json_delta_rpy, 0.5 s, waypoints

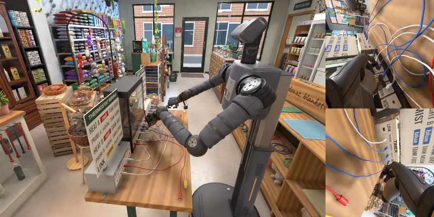R 455 -399 941, 11 -61 -79, 99 16 1, 7, tips 17 31 107, 18 63 108, 6 43 75, -10 40 66, -21 39 59. L 606 -40 952, 67 6 -74, 0 100 8, 7, tips 19 -31 106, 18 -63 108, 6 -44 66, -10 -42 57, -22 -41 52. Base. Camera 388 901 1526, 10 -91 -41, -99 -11 0

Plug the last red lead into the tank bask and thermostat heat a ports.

{"right": {"position": {"x": -32.5, "y": 15.2, "z": -9.9}, "rotation": {"roll": 0.0, "pitch": 0.3, "yaw": -4.0}, "thumb": {"thumb_x": 0.0, "thumb_y": -0.4, "thumb_z": 0.2}, "index": {"index_x": 0.2, "index_y": 0.0, "index_z": 0.4}, "middle": {"middle_x": -0.1, "middle_y": 0.0, "middle_z": 0.2}, "ring": {"ring_x": -0.1, "ring_y": 0.1, "ring_z": 0.5}, "little": {"little_x": 0.3, "little_y": 0.0, "little_z": 0.0}}, "left": {"position": {"x": -102.8, "y": 167.7, "z": 4.8}, "rotation": {"roll": -1.9, "pitch": 3.5, "yaw": 33.9}, "grip": 0.08, "thumb": {"thumb_x": -0.7, "thumb_y": 0.4, "thumb_z": 0.8}, "index": {"index_x": -0.1, "index_y": 0.6, "index_z": -0.8}, "middle": {"middle_x": 0.0, "middle_y": -0.3, "middle_z": 7.5}, "ring": {"ring_x": 0.0, "ring_y": 1.0, "ring_z": 8.1}, "little": {"little_x": 1.2, "little_y": 1.2, "little_z": 7.1}}, "base": {"forward": -0.1, "left": 0.0, "turn_left": 0.0}}
